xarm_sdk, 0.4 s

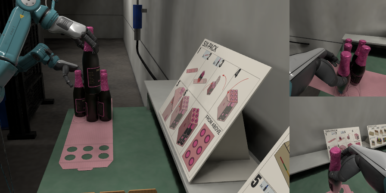R 576 -202 382, 43 49 -75, 75 -66 0, 34, tips 16 21 124, 21 68 125, 4 71 125. L 488 153 158, 37 -55 -74, -83 -56 0, 49, tips 15 -15 124, 21 -79 126, 4 -79 125. Base. Camera 637 -1150 540, 12 94 -33, 99 -13 2
right.set_servo_cartesian([576.5, -202.5, 381.7, 179.8, -41.2, 49.0])
right.set_gripper_position(298)
right.move_thumb(15.8, 21.2, 124.3)
right.move_index(21.1, 68.4, 125.1)
right.move_middle(4.0, 71.3, 124.8)
left.set_servo_cartesian([488.4, 152.7, 158.2, 179.6, -41.9, -55.4])
left.set_gripper_position(431)
left.move_thumb(15.2, -14.9, 124.2)
left.move_index(21.4, -78.7, 125.6)
left.move_middle(4.1, -78.6, 125.1)
base.move(0.0, 0.0, 0.0)

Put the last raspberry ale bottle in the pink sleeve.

right.set_servo_cartesian([555.9, -161.4, 350.7, 179.8, -41.1, 50.5])
right.set_gripper_position(169)
right.move_thumb(17.9, 51.2, 115.3)
right.move_index(20.1, 52.4, 120.1)
right.move_middle(4.5, 59.2, 120.7)
left.set_servo_cartesian([470.4, 187.8, 202.3, 179.5, -39.6, -54.8])
left.set_gripper_position(494)
left.move_thumb(15.2, -11.3, 124.2)
left.move_index(20.6, -82.7, 125.5)
left.move_middle(4.1, -81.9, 125.1)
